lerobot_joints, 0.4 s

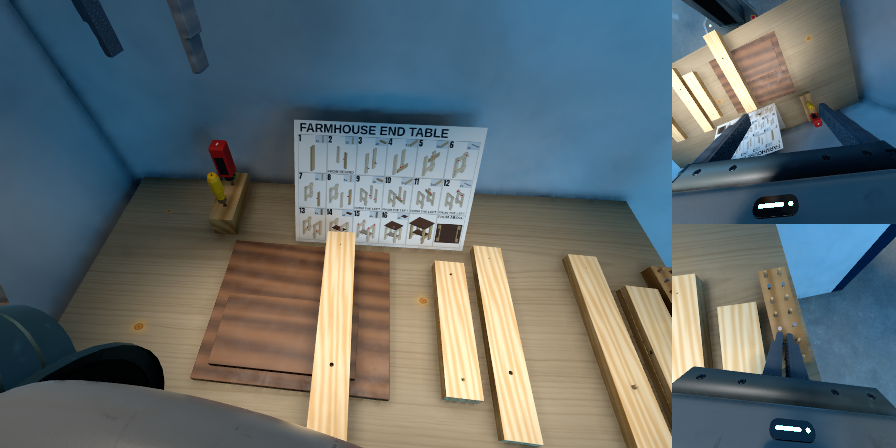R joints 39 62 -61 59 -101 34 1, 653 -684 58, 50 -6 -87, -12 -99 0, 6. L joints 124 66 -92 111 115 -111 50, 469 398 590, 0 0 -100, 0 100 0, 128. Torso joints 805. Base. Head 19 53. Camera 125 23 802, 57 19 -80, 32 -95 0
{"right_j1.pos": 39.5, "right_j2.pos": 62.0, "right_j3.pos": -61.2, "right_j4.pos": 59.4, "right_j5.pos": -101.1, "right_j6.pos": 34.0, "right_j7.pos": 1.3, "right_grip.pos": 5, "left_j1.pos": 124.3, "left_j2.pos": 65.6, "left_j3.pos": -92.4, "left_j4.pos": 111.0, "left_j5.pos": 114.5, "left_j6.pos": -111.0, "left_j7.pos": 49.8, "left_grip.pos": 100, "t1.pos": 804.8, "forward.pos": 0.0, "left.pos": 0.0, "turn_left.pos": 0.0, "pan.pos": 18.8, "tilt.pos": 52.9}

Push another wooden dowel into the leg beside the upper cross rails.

{"right_j1.pos": 39.6, "right_j2.pos": 62.7, "right_j3.pos": -61.1, "right_j4.pos": 60.4, "right_j5.pos": -101.3, "right_j6.pos": 34.3, "right_j7.pos": 1.9, "right_grip.pos": 0, "left_j1.pos": 124.2, "left_j2.pos": 65.6, "left_j3.pos": -92.4, "left_j4.pos": 111.0, "left_j5.pos": 114.5, "left_j6.pos": -111.0, "left_j7.pos": 49.8, "left_grip.pos": 100, "t1.pos": 804.8, "forward.pos": 0.1, "left.pos": 0.1, "turn_left.pos": 0.0, "pan.pos": 18.8, "tilt.pos": 52.9}
